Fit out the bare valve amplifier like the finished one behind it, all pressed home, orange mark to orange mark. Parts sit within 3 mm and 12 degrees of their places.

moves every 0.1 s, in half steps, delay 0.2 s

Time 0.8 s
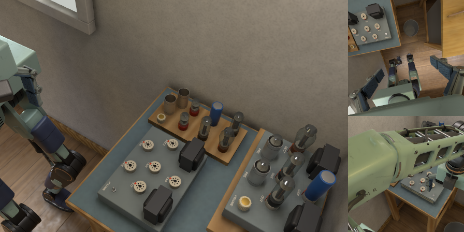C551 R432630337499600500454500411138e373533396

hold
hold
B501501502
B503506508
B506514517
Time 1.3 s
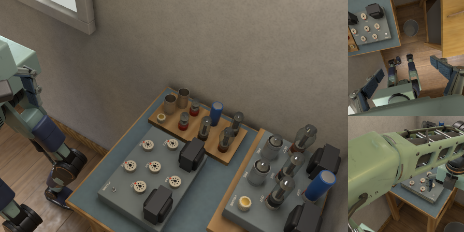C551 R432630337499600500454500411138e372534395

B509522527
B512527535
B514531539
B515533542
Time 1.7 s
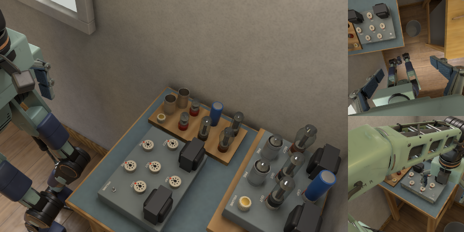C551 R440630343499600500458500409138e377534399

B514533542
B513531540
B512527535
B510521528
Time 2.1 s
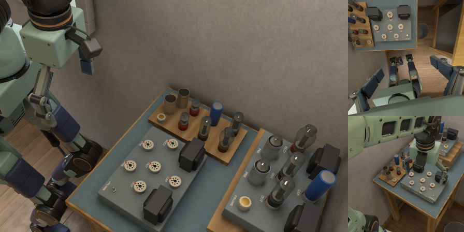C551 R458630361499600500470500405138e389534409

B507515520
B503507509
hold
hold
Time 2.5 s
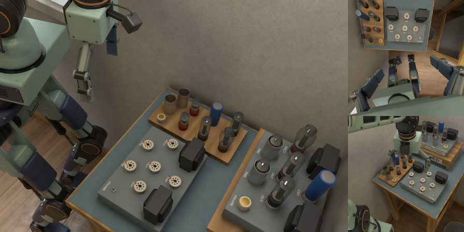C551 R470630376499600500478500402138e397534417

hold
hold
R510506503
R524516506501500498487
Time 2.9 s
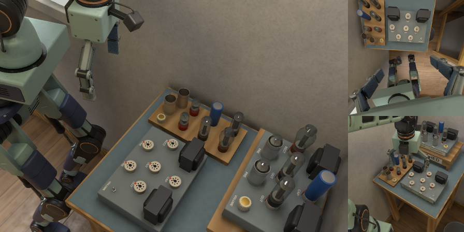C551 R470630376499600500478500402138e397534417

R546530512
R565544515498498499466
R579552518
R584556521500496500465
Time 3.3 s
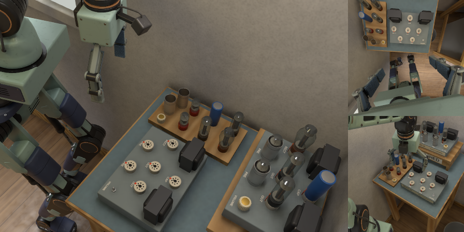C551 R475633378500600501478501402129e403533418

R586556522501496498500
R586556522499496497464
R586558522499496497500
R588558523501496498480
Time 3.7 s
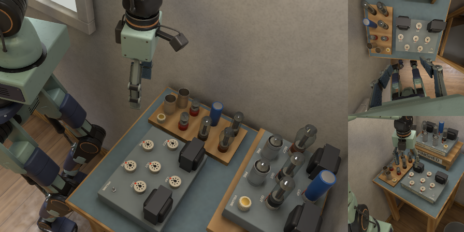C551 R492645382499600500481500402083e424536420

R589558521501496498500
R587556521499496497500
R587556521499496497500
R584556521499496497500
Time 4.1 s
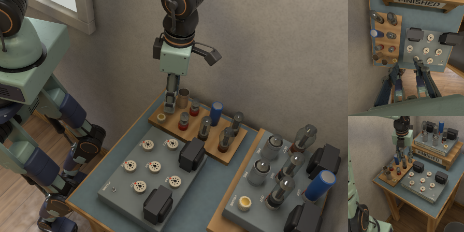C551 R511657387499600500483500401050e444543422

R580554521
R572546519501498498500
R552532513
R533520507
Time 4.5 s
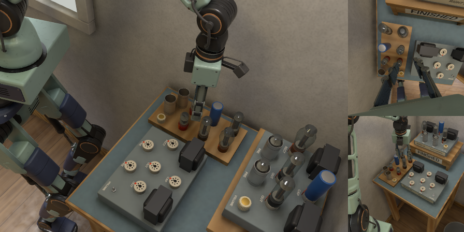C551 R529670391499600500486500401050e461554423

R516508504
hold
hold
hold
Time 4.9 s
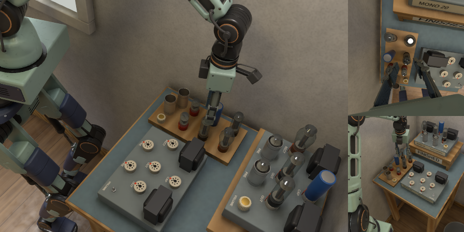C551 R537675393499600500486500401050e468560422

hold
R498508499
R498518499
R496534498500498500500
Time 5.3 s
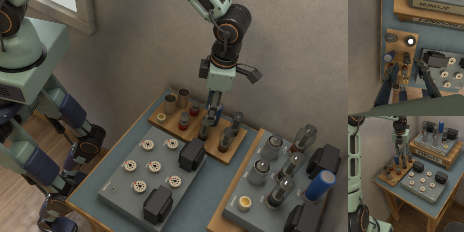C551 R537675393500600500486500401050e468559422

R496548495500496500500e517518502
R496556498500496500500
R500554500
R500540500
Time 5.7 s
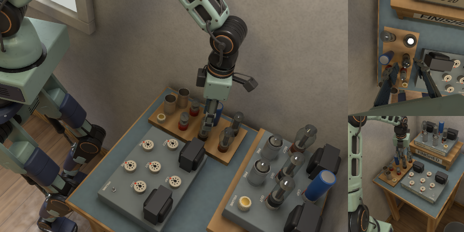C551 R536683393500600500488500401050e470562422

R500524500
R500510500
hold
R500500500
